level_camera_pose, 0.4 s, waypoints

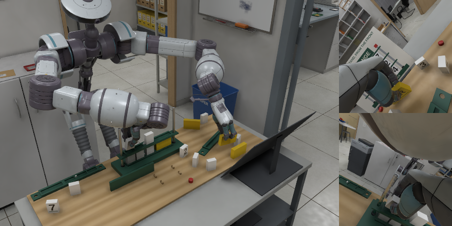R -179 824 1160, -21 97 11, -60 -22 77, 14, tips 21 40 153, 30 74 155, 6 75 154. L 257 859 1255, 22 97 11, -44 0 90, 14, tips 21 -40 152, 30 -74 154, 6 -75 154. Base. Camera 988, 0 51 86, 100 0 0
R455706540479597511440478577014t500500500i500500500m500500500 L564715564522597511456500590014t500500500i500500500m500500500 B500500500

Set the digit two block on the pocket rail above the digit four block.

R455710540477597511441477578001t504522493i500484495m500493497 L564715564522597511456500590000t503479493i499514495m500507498
